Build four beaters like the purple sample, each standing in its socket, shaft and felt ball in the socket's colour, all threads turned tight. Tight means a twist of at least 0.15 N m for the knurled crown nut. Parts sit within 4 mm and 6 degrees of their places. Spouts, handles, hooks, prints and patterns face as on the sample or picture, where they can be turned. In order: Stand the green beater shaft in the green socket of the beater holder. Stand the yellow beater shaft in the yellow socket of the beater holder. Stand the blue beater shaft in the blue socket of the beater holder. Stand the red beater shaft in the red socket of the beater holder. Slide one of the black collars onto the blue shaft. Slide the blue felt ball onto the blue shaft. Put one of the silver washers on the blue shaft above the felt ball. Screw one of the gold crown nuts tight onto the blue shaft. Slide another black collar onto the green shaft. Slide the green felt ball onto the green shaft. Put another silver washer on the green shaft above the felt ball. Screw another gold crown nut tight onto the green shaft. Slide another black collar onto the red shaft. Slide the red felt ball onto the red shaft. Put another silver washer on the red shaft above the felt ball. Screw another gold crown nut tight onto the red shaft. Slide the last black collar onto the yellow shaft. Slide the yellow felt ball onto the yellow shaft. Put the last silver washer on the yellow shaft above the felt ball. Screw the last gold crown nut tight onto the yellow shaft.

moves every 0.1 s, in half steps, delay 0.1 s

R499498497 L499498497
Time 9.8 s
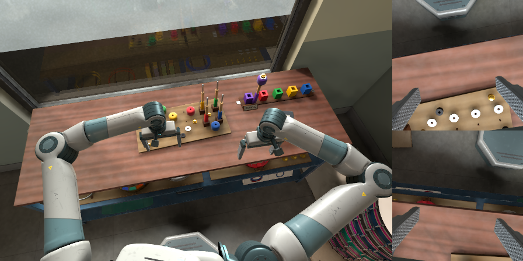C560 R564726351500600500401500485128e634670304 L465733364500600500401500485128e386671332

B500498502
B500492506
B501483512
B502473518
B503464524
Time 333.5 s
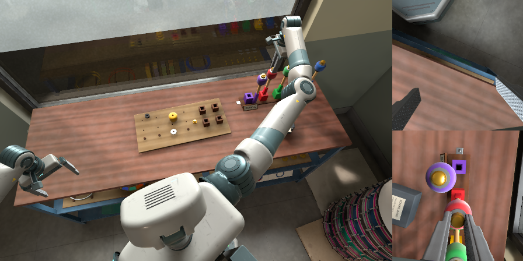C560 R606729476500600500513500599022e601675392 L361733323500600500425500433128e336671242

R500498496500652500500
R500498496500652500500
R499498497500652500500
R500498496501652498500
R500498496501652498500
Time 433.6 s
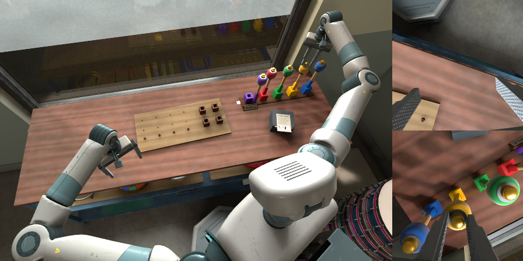C560 R652729484500600500404500527031e664675401 L425733342500600500422500438128e396671262

R500496496500438500500
hold
R500498496500492500469
hold
hold
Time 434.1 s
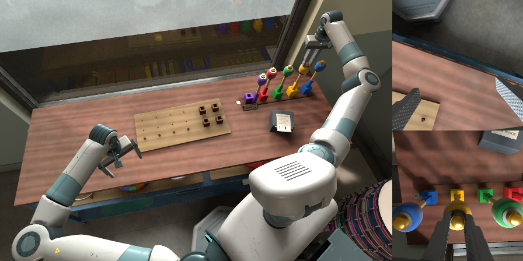C560 R652729484500600500400500500023e664675401 L425733342500600500422500438128e396671262

hold
hold
R499498497
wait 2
R499498497500546500500
R499498497500592500500e498494504
R500498496500632500500
R502498496500646500500
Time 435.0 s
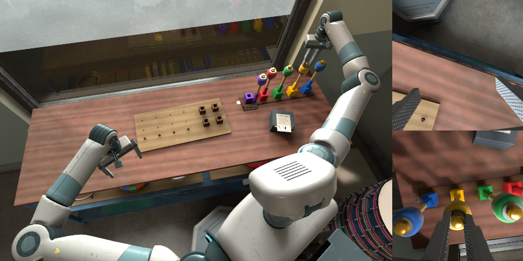C560 R652729484500600500404500528023e664674401 L425733342500600500422500438128e396671262

R502498496500650500500
R501498498500652500500
R500498496501652498500
R500498496501652498500
R500498496500652500500
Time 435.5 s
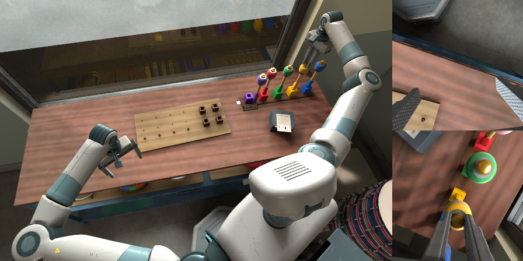C560 R652729484500600500474500596023e664674400 L425733342500600500422500438128e396671262

R502498496500652500500
R500498496500652500500
R500498496500652500500
R500498496500652500500
R500498496500652500500
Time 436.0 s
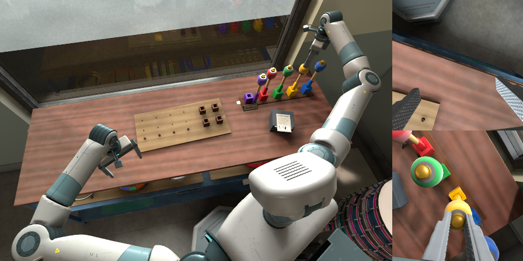C560 R652729484500600500570500572023e664675400 L425733342500600500422500438128e396671262

R500498496499652502500
R500498496500652500500
R500498496500652500500
R499498497500652500500
R499498497500652500500
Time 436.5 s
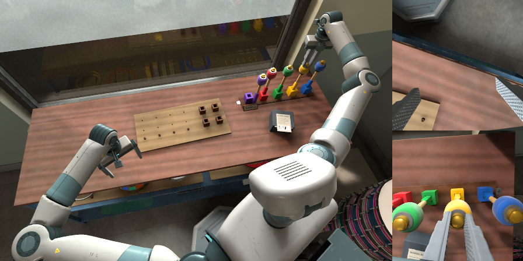C560 R652729484500600500597500477023e664675401 L425733342500600500422500438128e396671262

R499498497500652500500e495496507
R500498496500652500500
R500498496500652500500
R500498496500652500500
R499498497500652500500
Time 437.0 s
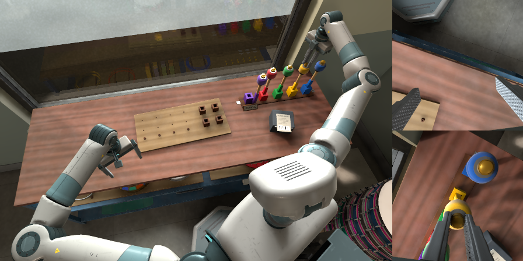C560 R652729484500600500529500404023e664675400 L425733342500600500422500438128e396671262

R499498497500652500500
R499498497500652500500
R500498496500652500500
R500498496500646500500
R500498496500610500500
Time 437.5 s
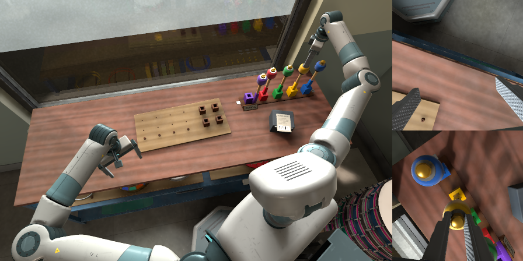C560 R652729484500600500432500426023e664675401 L425733342500600500422500438128e396671262

R500498496500570500510
R499498497500532500509
hold
hold
hold
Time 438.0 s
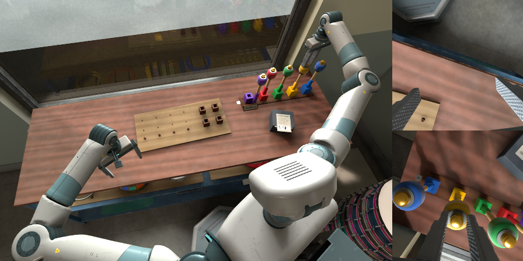C560 R652729484500600500409500459032e664675401 L425733342500600500422500438128e396671262

R500498496
R502498496500500500500
hold
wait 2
R499496497500454500500
R500496496500408500500
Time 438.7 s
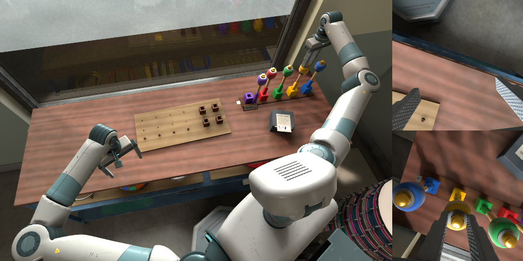C560 R652730484500600500409500459032e664675401 L425733342500600500422500438128e396671262

R500496496500368500500
R500498496500354500500
R499498497500348500500
R499498497500348500500
R499496497500348500500
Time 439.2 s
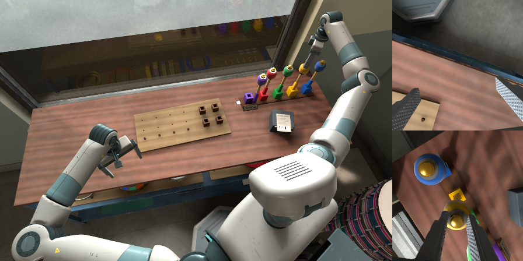C560 R652730484500600500474500403032e663675401 L425733342500600500422500438128e396671262

R500496496500348500500
R500496496502346501500
R500496496502346501500
R499496497500346500500
R499496497500348500500
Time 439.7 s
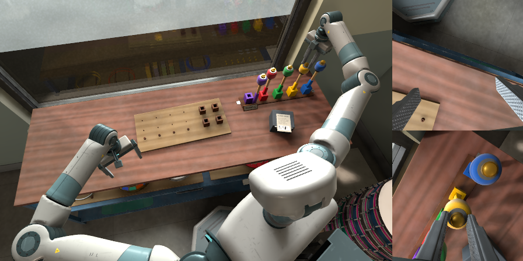C560 R652729484500600500571500429032e664675401 L425733342500600500422500438128e396671262

R499498497500348500500
R499498497500348500500e498494504
R500498496500346500500
R500496496500346500500
R500496496500346500500
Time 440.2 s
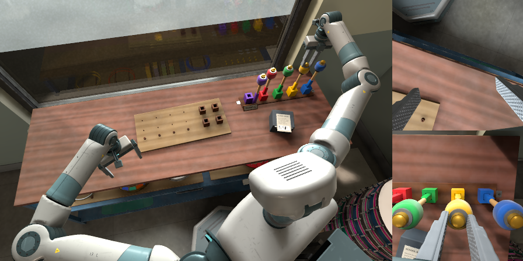C560 R652730484500600500597500526032e664674401 L425733342500600500422500438128e396671262

R499496497500348500500
R501496498500348500500
R501496498500348500500
R502498496500348500500
R500498496500346500500
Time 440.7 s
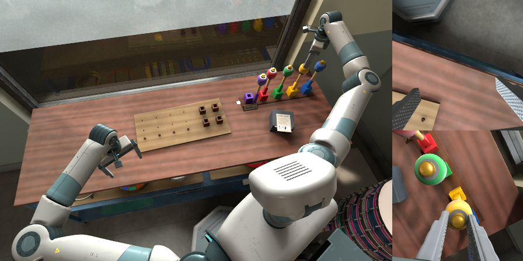C560 R652729484500600500527500596032e664674401 L425733342500600500422500438128e396671262

R500496496500346500500
R499496497500346500500
R499496497500348500500
R499496497500348500500
R500496496500348500500
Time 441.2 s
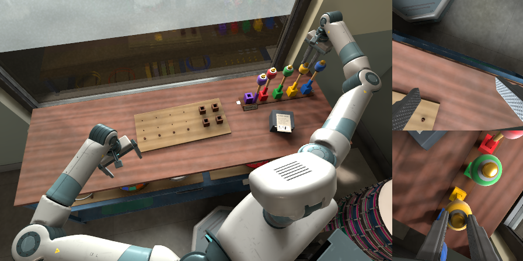C560 R652729484500600500430500571032e664675400 L425733342500600500422500438128e396671262

R500496496500354500500
R500498496500394500500
R499498497500438500500
hold
R499496497500492500469
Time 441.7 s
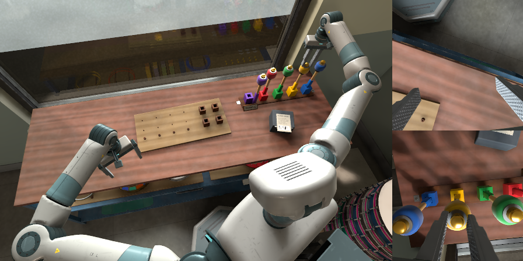C560 R652729484500600500400500502032e664675400 L425733342500600500422500438128e396671262

hold
hold
hold
hold
hold
R500496496500544500500
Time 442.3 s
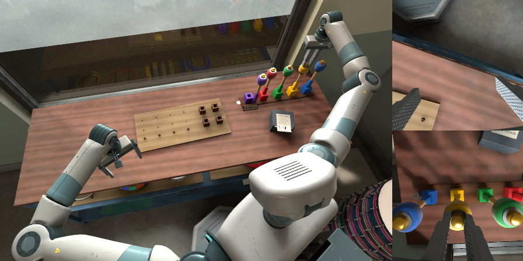C560 R652729484500600500400500501023e664675400 L425733342500600500422500438128e396671262

R500496496500586500500
R500496496500620500500
R502496496500634500500
R502496496500638500500
R500498496500640500500
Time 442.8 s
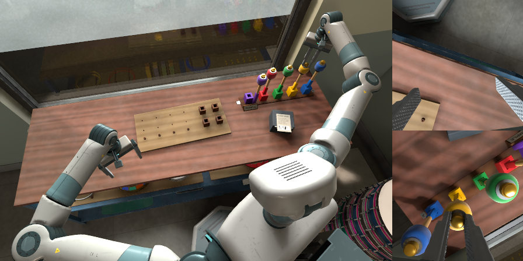C560 R652729484500600500425499566023e664675400 L425733342500600500422500438128e396671262

R500498496498640499500
R500498496498640499500
R500498496498640499500
R500498496500640500500
R500498496500638500500
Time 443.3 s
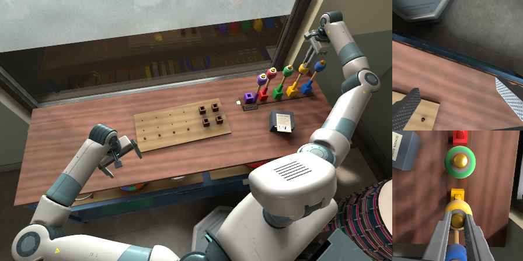C560 R652730484500600500511500599023e664675401 L425733342500600500422500438128e396671262

R500498496500638500500
R500498496500640500500
R500498496500640500500
R500498496500640500500
R499498497500634500500
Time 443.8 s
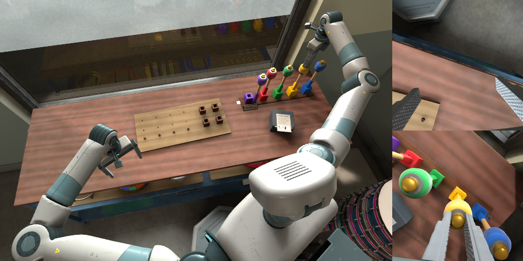C560 R652730484500600500587500550023e664676401 L425733342500600500422500438128e396671262

R499498497500600500500
R499498497500560500500
hold
hold
hold
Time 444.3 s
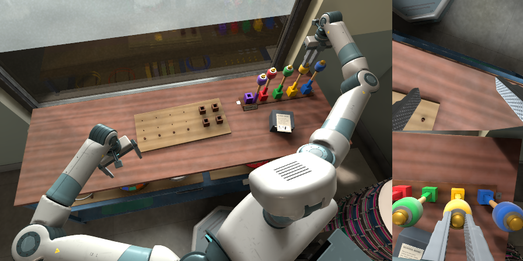C560 R652730484500600500600500508022e663676401 L425733342500600500422500438128e396671262

hold
R499496497500500500518
hold
hold
hold
R500498496
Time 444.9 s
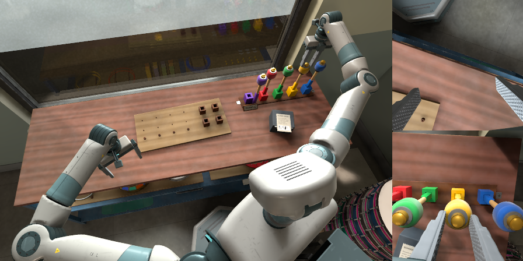C560 R652730484500600500600500508040e663676401 L425733342500600500422500438128e396671262

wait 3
R500476496
R500454494
R502426486
R505408472
R509404445
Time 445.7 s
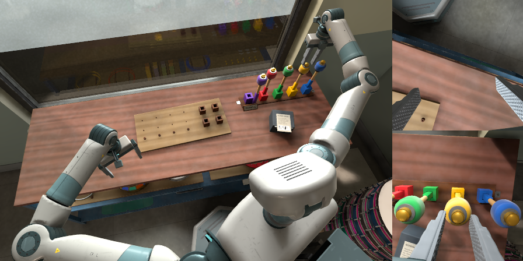C560 R652723484500600500600500508040e664674401 L425733342500600500422500438128e396671262

R514410422
R517430410
R516452414
R510472437
hold
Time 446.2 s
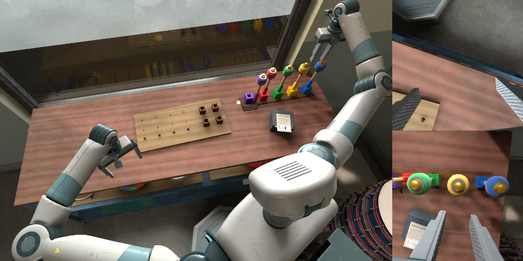C560 R655708470501600500600499508040e675669391 L425733342500600500422500438128e396671262

hold
hold
hold
hold
R497506518
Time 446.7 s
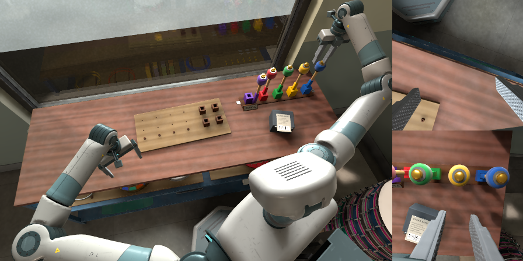C560 R655708467500600500600500508040e675669390 L425733342500600500422500438128e396671262

R493516545
R485540574
R482560588
R484576578
R488582556
